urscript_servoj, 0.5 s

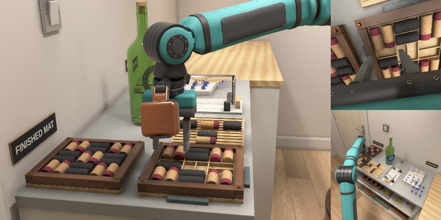R joints -49 30 68 0 81 -53, 644 676 63, 0 0 -100, -98 -22 0, 57. Camera 338 1398 405, 38 -87 -32, -92 -39 -3
servoj([-0.8583, 0.5296, 1.1927, 0.0009, 1.4142, -0.9296])
rq_move(123)

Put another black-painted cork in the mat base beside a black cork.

servoj([-0.6804, 0.3567, 1.4494, 0.0009, 1.3327, -1.0988])
